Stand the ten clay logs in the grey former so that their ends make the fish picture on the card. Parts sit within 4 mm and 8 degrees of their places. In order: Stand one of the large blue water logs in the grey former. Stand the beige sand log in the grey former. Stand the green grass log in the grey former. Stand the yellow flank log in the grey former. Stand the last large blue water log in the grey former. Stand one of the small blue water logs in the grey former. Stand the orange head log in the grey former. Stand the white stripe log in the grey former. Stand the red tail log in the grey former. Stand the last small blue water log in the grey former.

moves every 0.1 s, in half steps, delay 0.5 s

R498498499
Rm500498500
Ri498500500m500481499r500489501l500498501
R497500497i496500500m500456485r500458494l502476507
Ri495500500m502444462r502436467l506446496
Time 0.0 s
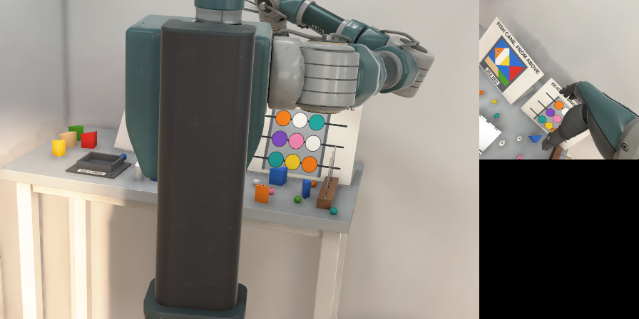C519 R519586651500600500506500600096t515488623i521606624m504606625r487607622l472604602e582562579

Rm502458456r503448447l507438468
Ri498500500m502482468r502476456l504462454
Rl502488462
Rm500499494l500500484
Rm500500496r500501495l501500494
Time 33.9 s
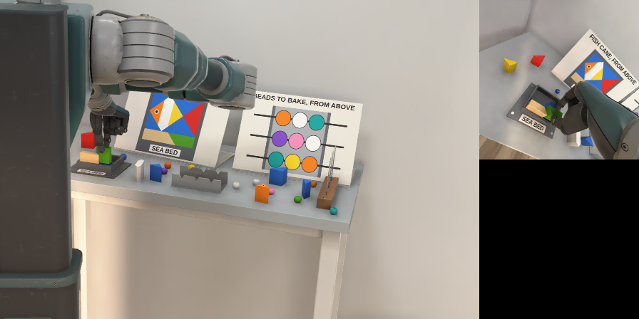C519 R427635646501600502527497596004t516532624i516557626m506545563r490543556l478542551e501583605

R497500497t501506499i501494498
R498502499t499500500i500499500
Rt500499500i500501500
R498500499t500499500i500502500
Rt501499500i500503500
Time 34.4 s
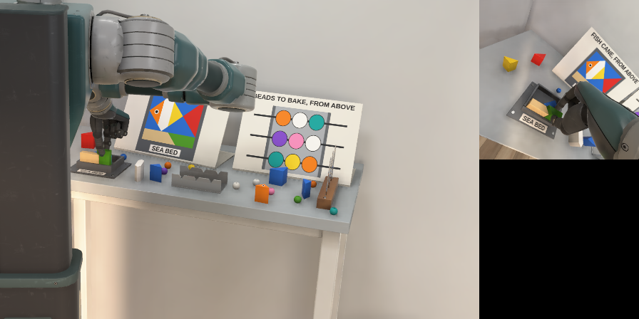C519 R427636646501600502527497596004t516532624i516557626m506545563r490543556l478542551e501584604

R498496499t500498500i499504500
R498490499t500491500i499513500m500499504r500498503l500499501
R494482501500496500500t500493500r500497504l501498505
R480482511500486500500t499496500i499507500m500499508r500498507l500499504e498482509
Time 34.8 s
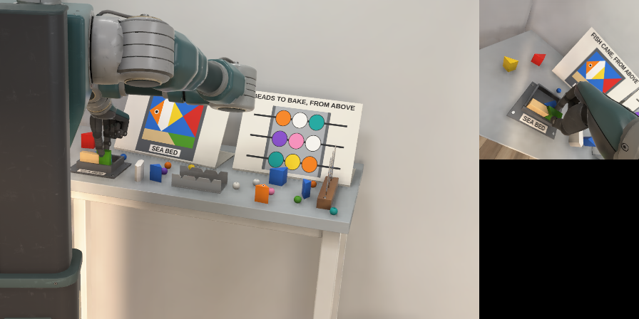C519 R427636646501600503527497596006t515530624i516558626m506545563r490543556l478542551e501584604

R463486526500472500500t499500500m500500506l500499503
R439492544498454500500m500500506r500500504l500500502
R420496559498442500500t500501500m500500502
R410496568498434500500m500500502r500500502l501500502
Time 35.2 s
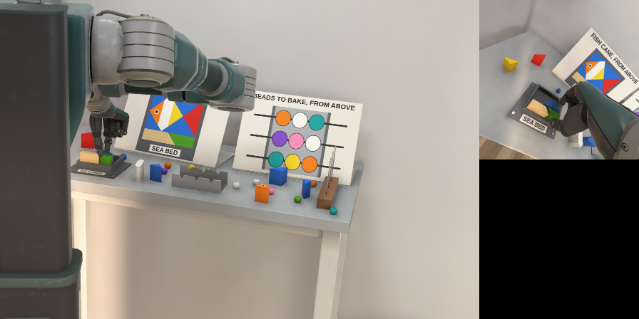C519 R427635647501600502527497596015t516525624i516566626m506544565r490542558l478541552e501584605

R406498571499430502500m500500502r500500502e449478529
R411498567500434502500l500500502
R422500558500440502500l500500502
R442508541500456502500
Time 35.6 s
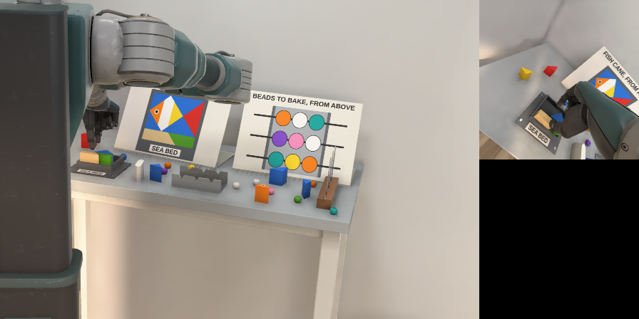C519 R418633653501600501504499600019t515523624i515570626m506544572r490540564l478540556e498581607

R463514526500474502500
R483516508502488501500
R494512501
hold
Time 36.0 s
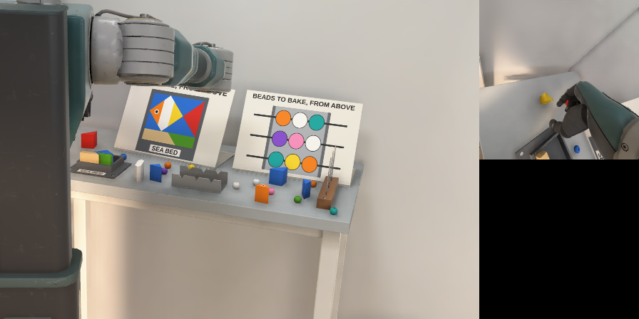C519 R400633667501600499459501591018t515524624i515570626m506543574r490540566l478540558e488577613

R498502499500500500500
hold
hold
hold
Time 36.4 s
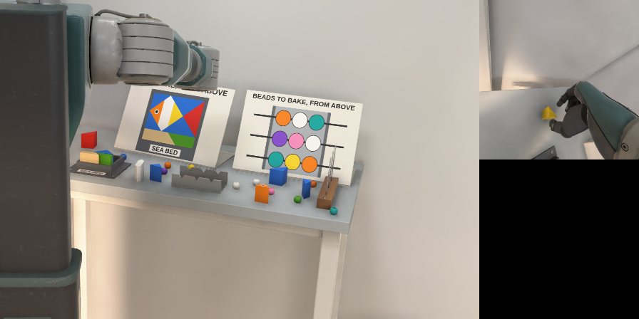C519 R394636672500600500444501583018t515524624i515570626m506543574r490540566l478540560e481577615

R499508496500502500500t500505500i500494500
R499518496
R499524496t500505500i500494500
R498522499t500504500i501494500
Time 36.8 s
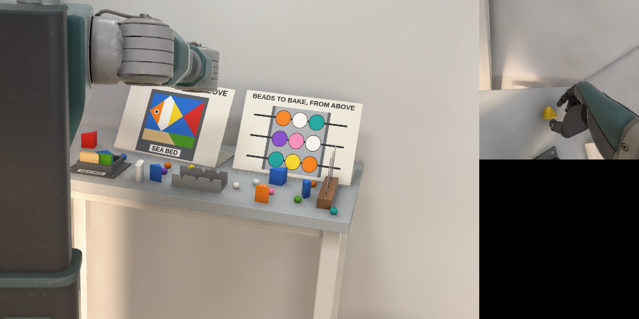C519 R394637672500600500444500583018t515524624i515570626m506543574r490540566l478540560e481577614

Rt500504500i501494500
Rt500504500i501494500
R500498498t500504500i501494500
Rt500505500i501493500
Rt500504499i500495498
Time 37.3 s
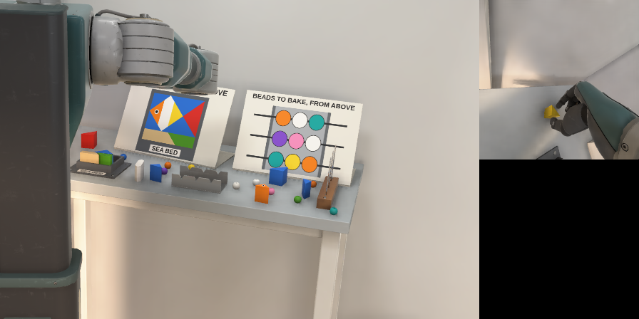C519 R394640672500600499445501583011t515528624i515565626m506543574r490540566l478540560e480579614

Rt500507498i500493497m500500497r500500497l501500498
hold
Rt501511497i502490497m500500497r500500497l501500497
Rm500500497r500500497
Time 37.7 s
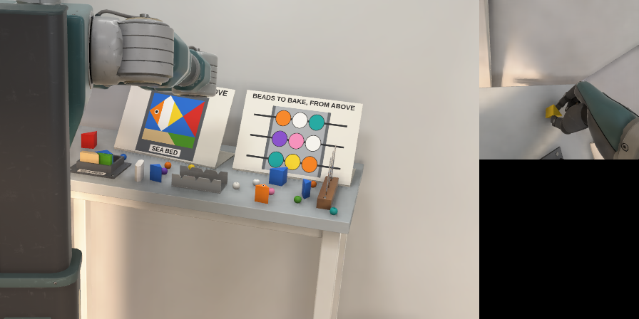C519 R394641672500600499445500583004t515532625i516559626m506543574r490540566l478540560e480580614

R497494497m500500497l500500498
R497482497i501489497m500500497r500500497l500500498
R501460498t501511497m500500497r500500497l500501498
R505434497500496500500m500500497l501501498
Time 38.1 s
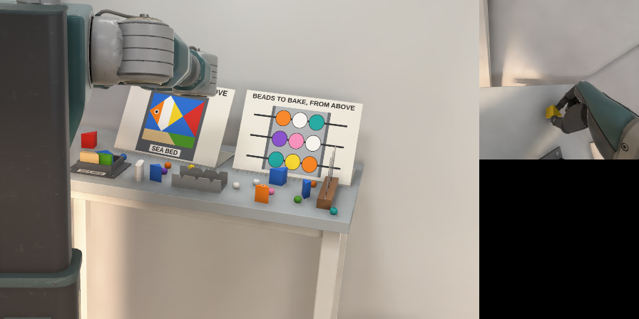C519 R394641672500600499445501583003t515533625i516557626m506544572r490540564l479540558e480580614

R516428490500482500500m500500497r500501497l501501498e530460503
R531442482500464500500i502489496m500500497l500501498e545462497
R548466476500448498500t501512497i502488496
R559486471498436500500t501513496i502487495m500501498r500501499l500501498
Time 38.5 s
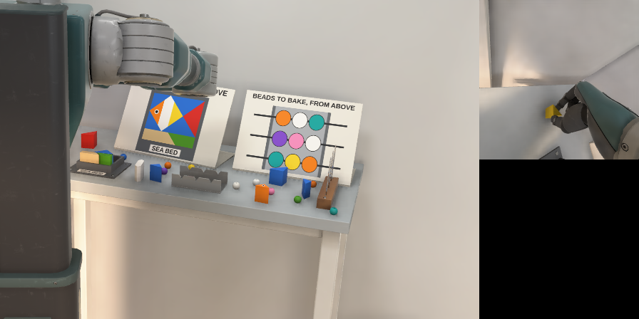C519 R394640672500600499445501583002t515533625i516557626m506544569r490540561l479540555e480579614

R565496470498430500500t501515496i502486495r500501499
R568502467498426500500
R566500467498426500500r500501499
R564500468498428500500t502514496
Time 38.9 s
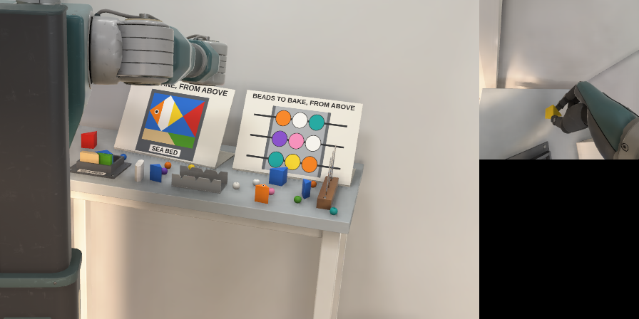C519 R397628670500600500435500576002t515533625i516557626m507544565r490541558l479541553e486573614

R557504472498436500500
R544512477498450500500
R527522485498468499500
R512534491500484498500
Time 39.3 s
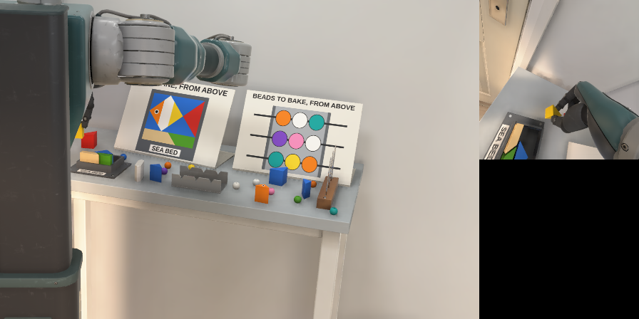C519 R410626664501600499408501539002t515534625i516556626m507545563r490542557l478542551e498572610

R502536493
R501526496e496506501
R500512498
hold
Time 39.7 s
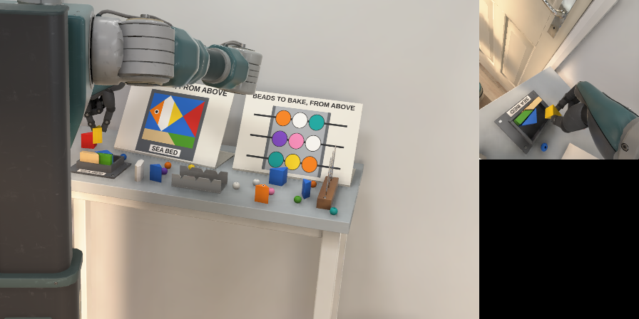C519 R422627659501600498400501496002t515534625i516557626m507545563r490542556l478542551e502575607

hold
R497500497
hold
hold
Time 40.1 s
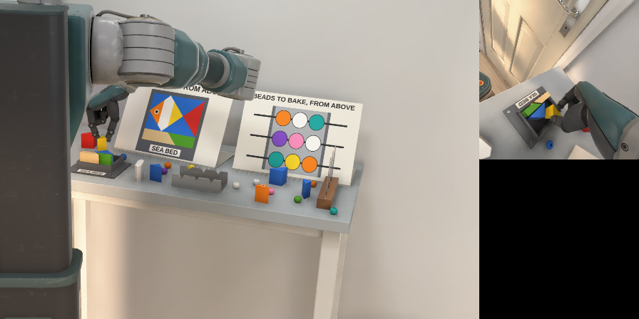C519 R423633658501600498401501489002t515534625i516557626m507545563r490542556l478542551e501577606

hold
R501500496501500504500
R503502495501500506500
R505504495501500506500
R501504496
R499506496
R497510497
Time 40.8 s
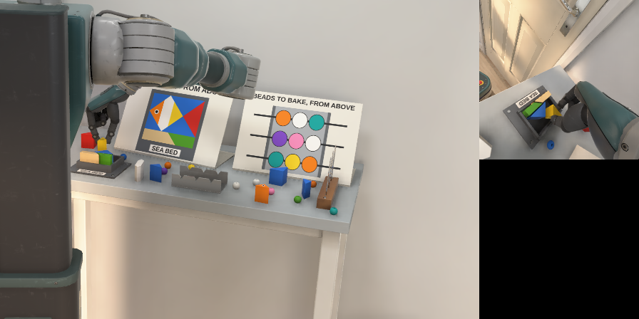C519 R423634658502600498401501489002t515534625i516557626m507545563r490542556l478542551e501577607

R499516496
R499518496
R501516496
R499512496
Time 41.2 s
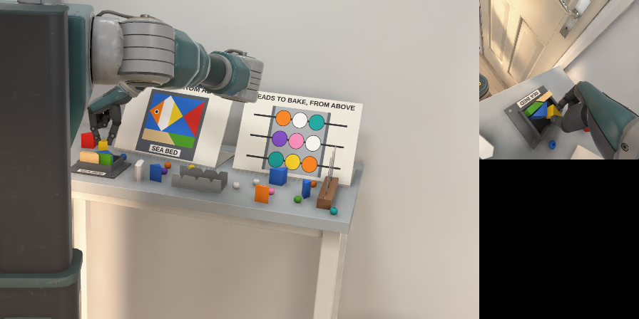C519 R424635658498600499401498489002t515534625i516557626m507545563r490542556l478542551e503579605

R499508496
R499504496
hold
hold
